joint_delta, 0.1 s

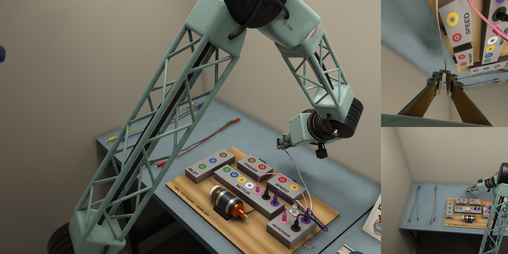R joints 103 32 113 63 51 58, 94 -751 131, 66 -23 -71, 45 88 13, 11. Torso joints 28. Camera -551 133 897, 67 -51 -55, -62 -78 -4

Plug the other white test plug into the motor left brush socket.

R457472451299509671489
